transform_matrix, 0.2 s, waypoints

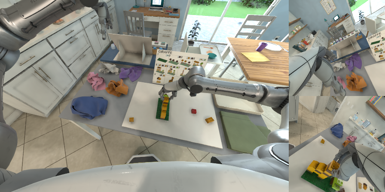R 504 -177 175, 0 0 -100, 26 97 0, 26, tips 15 31 134, 26 73 135, 7 73 135, -11 46 60. L 687 140 516, 0 0 -100, -100 0 0, 104, tips 9 10 133, 25 -112 135, 6 -113 135, -11 -113 131. Base. Camera 129 -5 724, 59 -4 -80, -6 -100 0
right matrix: -0.967 0.256 0.003 0.504 0.256 0.967 0.002 -0.177 -0.002 0.003 -1.000 0.175; gripper: 0.026; thumb: 0.015 0.031 0.134; index: 0.026 0.073 0.135; middle: 0.007 0.073 0.135; ring: -0.011 0.046 0.060
left matrix: 0.001 -1.000 -0.002 0.687 -1.000 -0.001 0.002 0.140 -0.002 0.002 -1.000 0.516; gripper: 0.104; thumb: 0.009 0.010 0.133; index: 0.025 -0.112 0.135; middle: 0.006 -0.113 0.135; ring: -0.011 -0.113 0.131
base: 0.000 0.000 0.000

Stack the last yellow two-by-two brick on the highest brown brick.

right matrix: -0.967 0.256 0.000 0.502 0.256 0.967 0.002 -0.178 0.000 0.002 -1.000 0.165; gripper: 0.010; thumb: 0.015 0.038 0.132; index: 0.025 0.069 0.134; middle: 0.007 0.068 0.133; ring: -0.011 0.045 0.061
left matrix: 0.001 -1.000 -0.001 0.688 -1.000 -0.001 0.002 0.140 -0.002 0.001 -1.000 0.515
base: 0.000 0.000 0.001
